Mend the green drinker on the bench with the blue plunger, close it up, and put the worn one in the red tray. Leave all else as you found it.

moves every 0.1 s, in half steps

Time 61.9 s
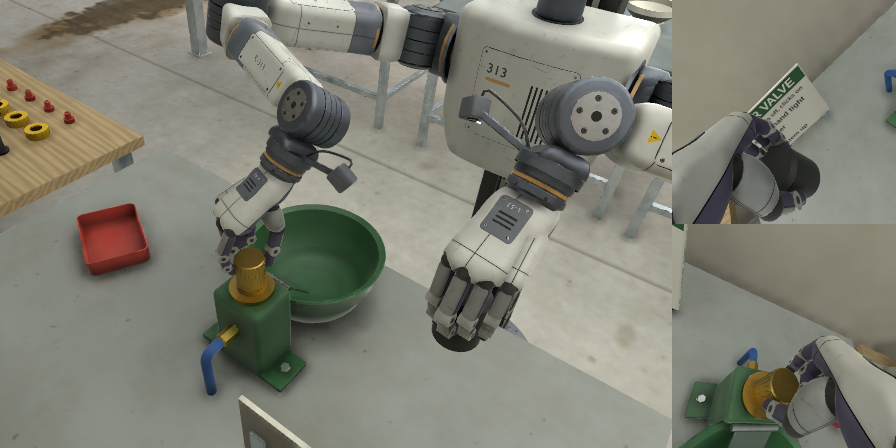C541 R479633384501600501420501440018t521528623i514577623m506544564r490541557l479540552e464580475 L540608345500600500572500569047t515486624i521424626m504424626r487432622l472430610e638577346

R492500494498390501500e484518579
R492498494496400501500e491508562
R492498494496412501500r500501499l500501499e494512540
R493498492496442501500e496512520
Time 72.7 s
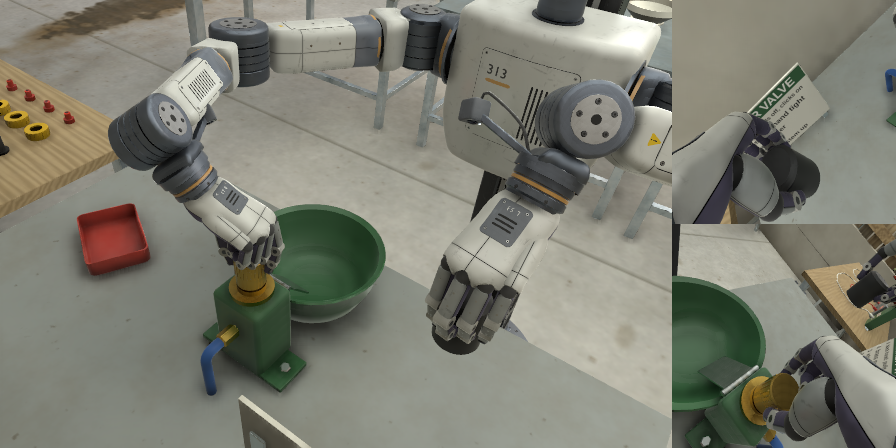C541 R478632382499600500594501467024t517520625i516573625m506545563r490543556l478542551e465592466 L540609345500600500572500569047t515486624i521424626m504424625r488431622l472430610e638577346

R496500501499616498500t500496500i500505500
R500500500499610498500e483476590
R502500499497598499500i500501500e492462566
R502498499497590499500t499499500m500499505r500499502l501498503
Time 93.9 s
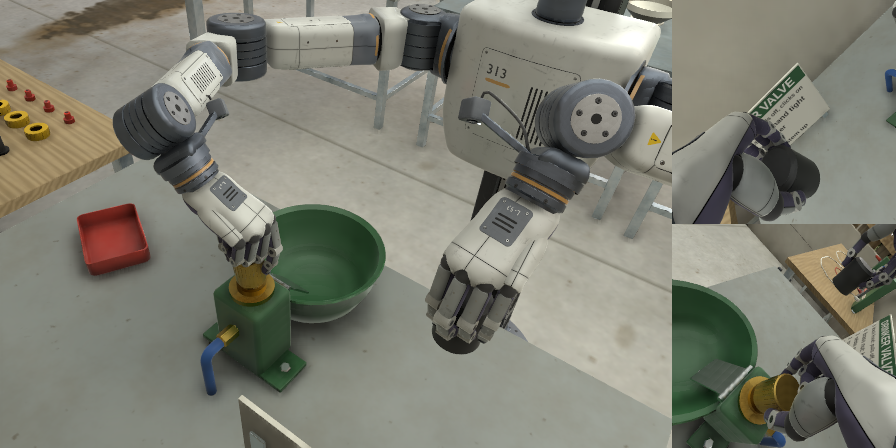C541 R478631382499600500588501452025t515520624i514575625m507545563r490542556l478542551e464591470 L540609345500600500572500569048t515487625i521425625m504424626r487432622l472430610e638577346

R500500500499610498500t500496500i500504500e481480590
R501498497497600499500e491462575
R501498497497594499500t500497500i500501500m500499503r500499502l500499501
R500498500499588498500t500499500m500500506r500499504l500500503
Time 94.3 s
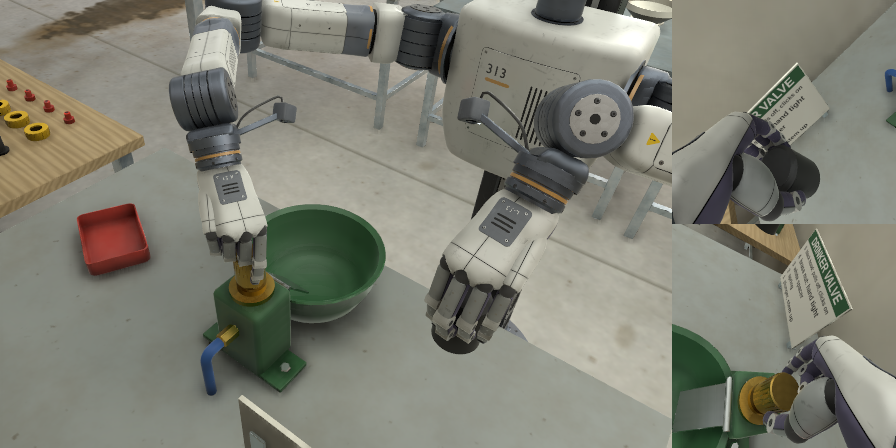C541 R478631382499600500533500405030t515516624i514578625m507544564r490541556l478542551e461585485 L540609345500600500572500569048t515487625i521425625m504424626r487432622l472430610e639577346

R500498500499586498500i501499500m500500506r500499507l500499504
R500500500500586500500t500506500i501495500m499500508r500499508l501498507
R502502499500588500500e503492482
R501500497498584501500i500495500e502514466
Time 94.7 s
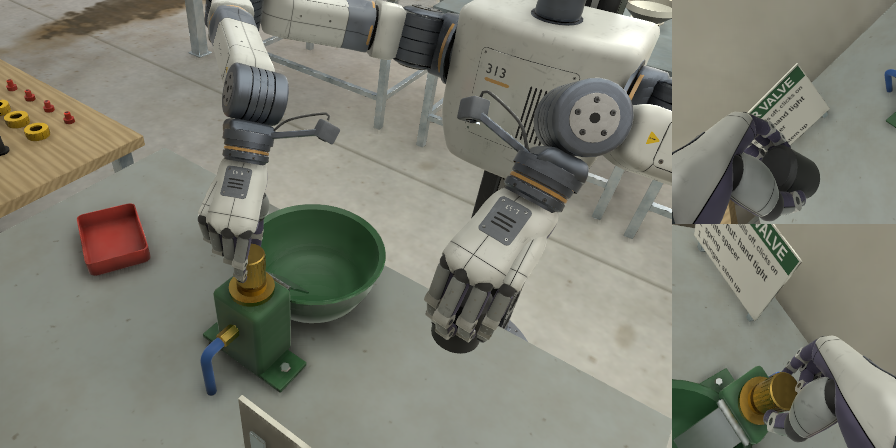C541 R478631382500600500472500404025t515519625i515575625m506544573r490540565l479539558e462581486 L540609345500600500572500569048t515487625i521425625m504424626r487432622l472430610e638577346

R499500498498528501500t501508499i501492499
R497500499500458500500t503531491i504470491m500500498r500501498l500500498
R496500501502418499500t506549477i507454477m501500497r500500497l501500497
R498500501500410500500t506549477i507455477
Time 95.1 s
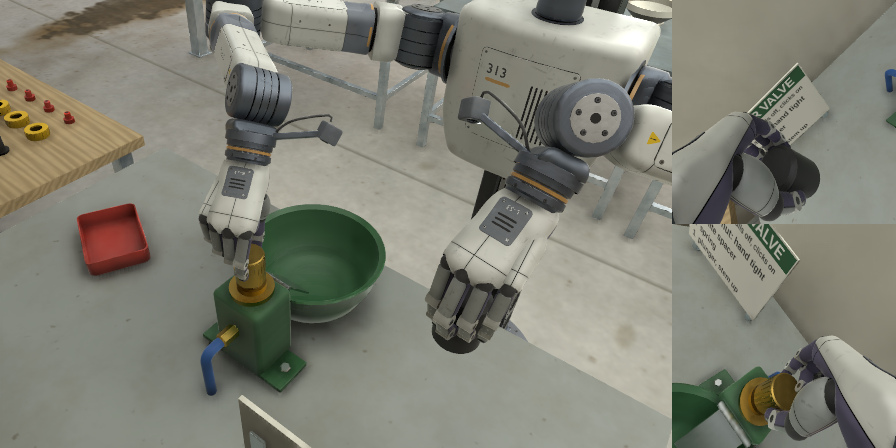C541 R478631382500600500485500401021t515522624i516572625m506544572r490540564l479539558e461585487 L540609345500600500572500569048t515487625i521425625m504424626r487432622l472430610e639577346

R499500498500410500500t505545480i506457480m500500497r500500497l501501497
R499498498499410498500t504536487i505463486m500500497r500500497
R499498496499410498500t503530490i504468489m500500497l500500498e502554460
R499500498499404498500t502523494i504475494m500500497r500500497l500500498
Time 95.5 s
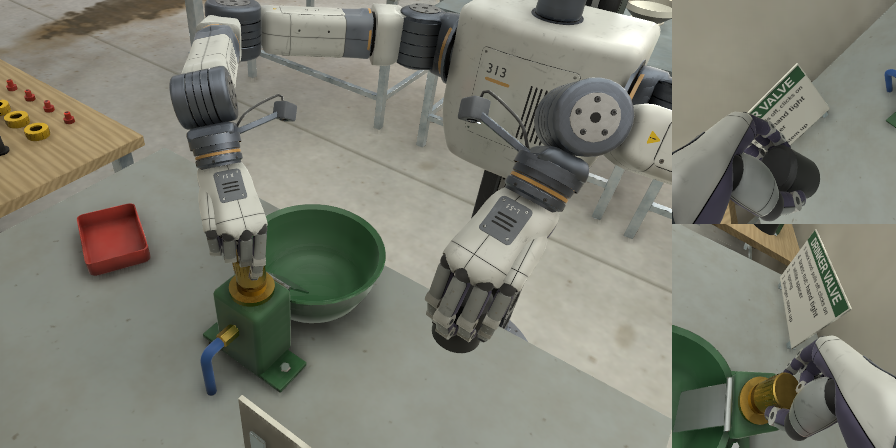C541 R478631382499600500547500412021t516522624i514573625m506544568r490540561l479540555e461592483 L540609345500600500572500569048t515487625i521425625m504424626r487432622l472430610e639577346

R500502500501396497500t500517496i503482496m500500497l500500498
R501498497499404498500t500512498i499487498m500500497r500501497l500501498
R501500497499442498500t500508498i500490498m500500497l500501498
Ri500491499m500501498
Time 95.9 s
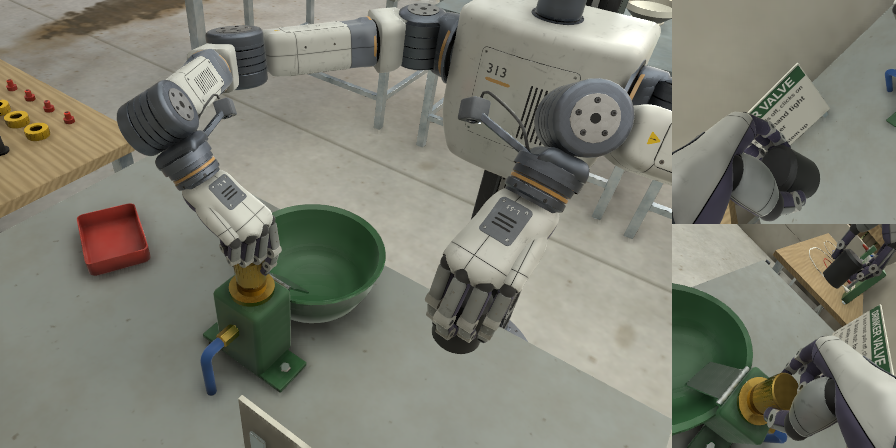C541 R478631382500600499589499455023t516520625i515573625m506544565r491541558l479541552e464597469 L540609345500600500572500569048t515487625i521425625m504424626r487432622l472430610e639576346

Rt499510498m500501498r499501499l500501499
Rt499515497i501487497m500501500
R500500500501496502500t501527493i504473492m500500501r499501500l500500501
R500498500501490502500t504544481i507457480r500501501
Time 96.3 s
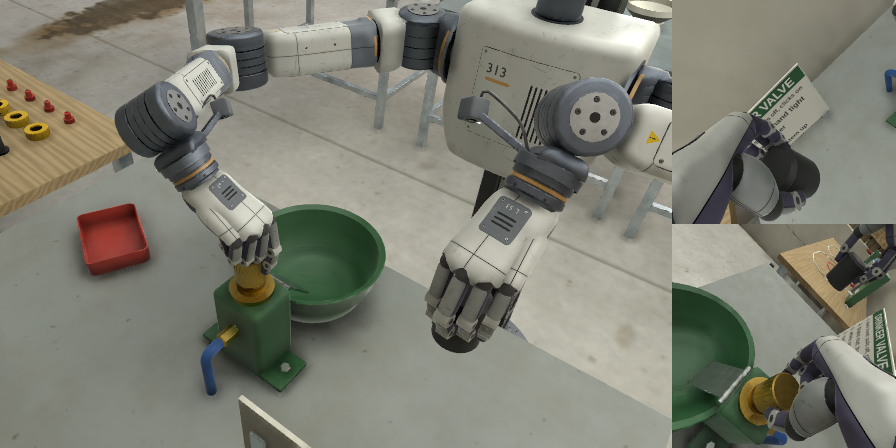C541 R478631382500600500590500456023t516521624i515573625m506545564r490541557l478541551e465597468 L540609345500600500572500569048t515487625i521425625m504424626r487432622l472430610e639577346

R500496500500488500500t506554471i509448470r500501500
R500492500500492500500t507553472i509449471m500500499r500501499l500500499
R500490500500496500500t507551474l500501499 Lt500474495r501500500
R504488499t507547475i509446470
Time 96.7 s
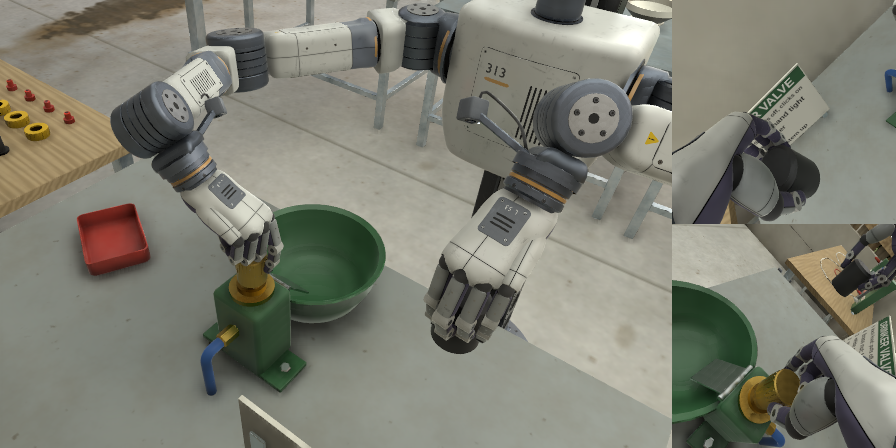C541 R477630382500600500592500462019t515528623i515577625m506545564r490542557l478541552e465596466 L540609345500600500572500569048t515487625i521425625m504424626r487432622l472430610e639577346

R502490499t506542477i511440468
hold
R498496501t505539479i511439470r500501499 Lm501511497r500502499
hold
